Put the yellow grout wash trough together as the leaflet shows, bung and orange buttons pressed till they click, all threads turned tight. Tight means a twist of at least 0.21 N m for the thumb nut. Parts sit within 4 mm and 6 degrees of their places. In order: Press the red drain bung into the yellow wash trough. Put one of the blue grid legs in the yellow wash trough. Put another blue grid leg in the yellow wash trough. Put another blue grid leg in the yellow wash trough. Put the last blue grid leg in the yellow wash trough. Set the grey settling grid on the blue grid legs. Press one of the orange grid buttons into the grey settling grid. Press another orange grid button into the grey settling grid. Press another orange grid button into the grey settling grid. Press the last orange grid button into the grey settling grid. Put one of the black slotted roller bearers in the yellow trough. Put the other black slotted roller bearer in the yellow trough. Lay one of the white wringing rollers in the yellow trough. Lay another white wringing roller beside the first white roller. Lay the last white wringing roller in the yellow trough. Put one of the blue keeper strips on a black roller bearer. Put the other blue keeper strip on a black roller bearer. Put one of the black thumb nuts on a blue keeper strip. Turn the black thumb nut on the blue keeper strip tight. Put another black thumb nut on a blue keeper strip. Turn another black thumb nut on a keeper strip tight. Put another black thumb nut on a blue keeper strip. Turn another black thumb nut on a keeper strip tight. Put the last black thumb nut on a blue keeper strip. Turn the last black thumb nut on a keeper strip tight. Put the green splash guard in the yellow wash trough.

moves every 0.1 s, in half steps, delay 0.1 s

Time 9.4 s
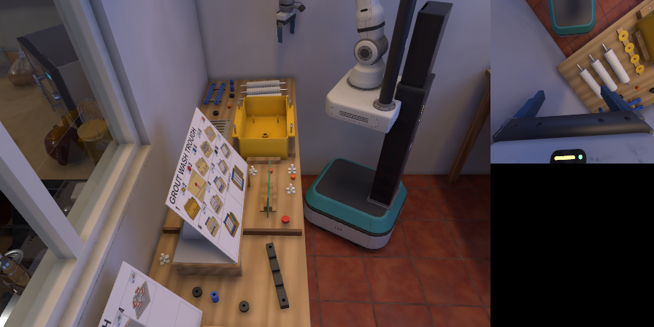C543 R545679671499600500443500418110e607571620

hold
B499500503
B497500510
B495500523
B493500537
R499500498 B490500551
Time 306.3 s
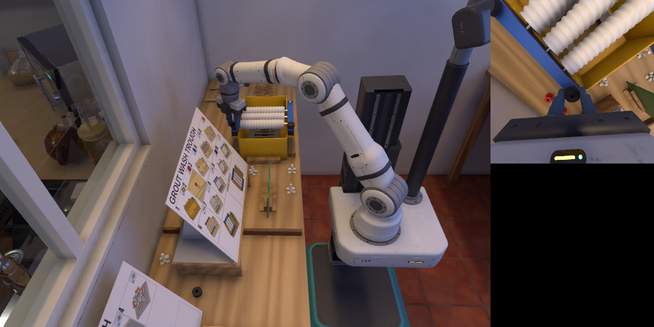C543 R480705525501600500571500430028e551628467

R497500499504612502500
R497500499504612502500
R498500501504612502500
R498498501503612501500
R498498501503614501500
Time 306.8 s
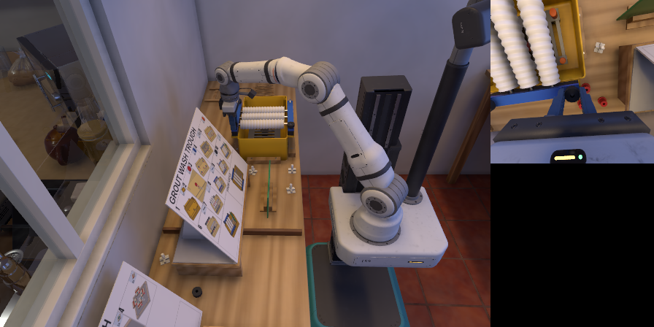C543 R480705525500600500475500403028e551628467

R498498501503614501500
R498498501504612500500
R498498501504612500500
R498498501503612501500
R498498501503612501500
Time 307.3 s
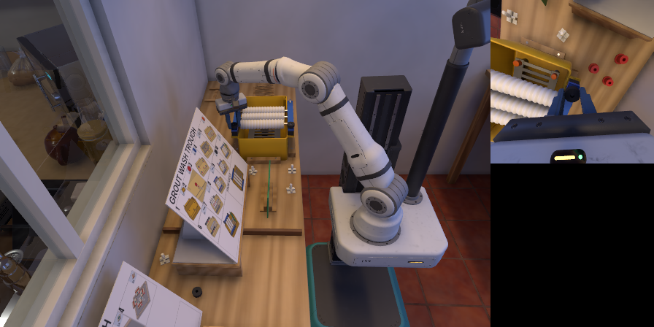C543 R480705525500600500404500473028e551628467

R498498501503612501500
R498498501503612501500
R498498501503612501500
R500498500503612501500
R500498500503612501500
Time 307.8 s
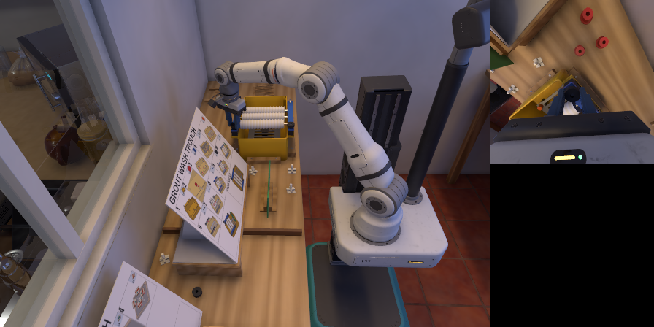C543 R480706525501600500436500577028e551628467

R500498500504612502500
R500498500504612502500
R500498500503612501500
R500498500503604501500
R500498500503566501500
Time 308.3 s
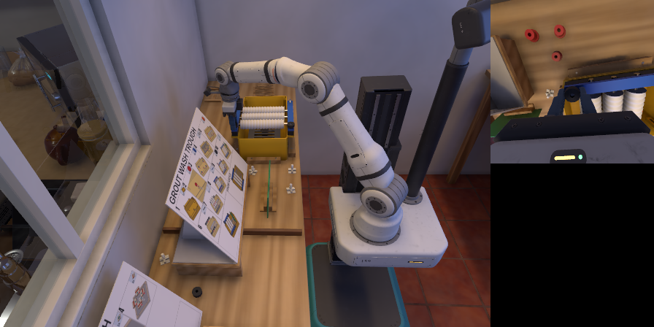C543 R480706525500600500532500595028e551628467

R500498500502524499510
R500498500502504499507
hold
hold
R500500500502492499500
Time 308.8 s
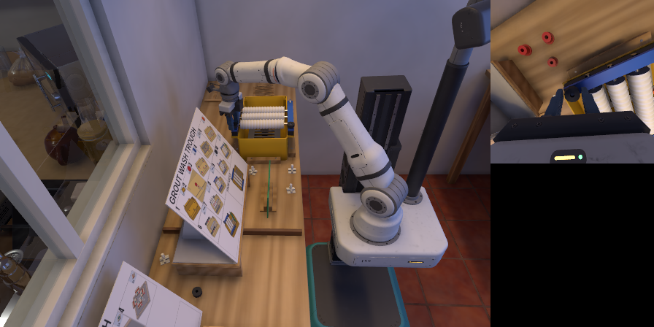C543 R480705525500600501542500591035e551628467

R500500500500454500500
R500500500500412500500
R500500500499392498500
R500498500499388498500
R500500500499388498500
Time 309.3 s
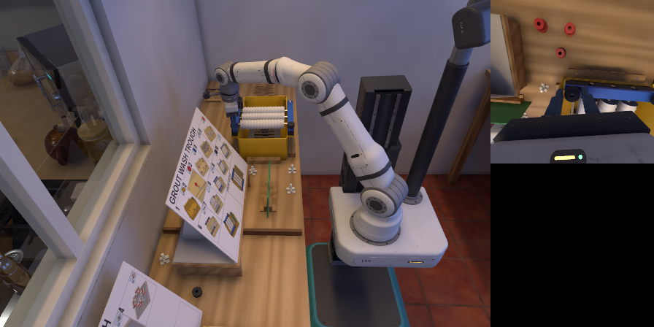C543 R480705525500600501479499598035e551628467

R502500499499388498500
R499500498497388499500
R500500500497388499500
R501500502499388498500
R500498500500386500500
